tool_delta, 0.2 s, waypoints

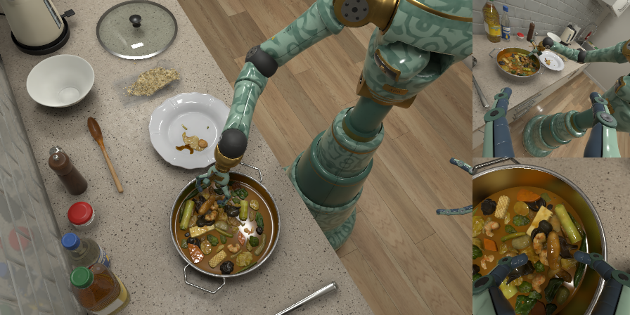R -10 936 370, -31 84 -45, -83 0 56, 46, tips 0 -29 86, 0 28 87. L 436 649 289, -80 43 43, 29 -36 89, 83, tips 0 50 96, 0 -49 97. Camera 1027, 6 89 46, 100 -6 0

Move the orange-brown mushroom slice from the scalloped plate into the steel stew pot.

R498496454500500500504t500499500i500502500 L500500500500500500500
